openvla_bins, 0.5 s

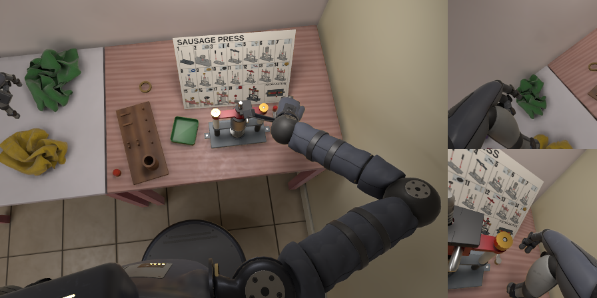R 178 -99 990, 1 25 97, 35 -91 23, 65, tips 15 7 124, 24 87 125, 7 87 125, -10 41 66, -21 39 59. L -576 -140 869, 0 27 96, 11 96 -27, 56, tips 15 2 124, 15 -95 125, 6 -43 74, -10 -40 66, -21 -39 60. Base. Camera 1869, 0 -27 -96

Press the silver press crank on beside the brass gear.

134 124 167 126 99 21 172 128 128 128 128 128 128 128 128 128 128 128 128 128 128 128 128 128 128 128 128 128 147 128 128 128 128 128 128 128 128 128 128 128 128 128 128 128 128 128 128
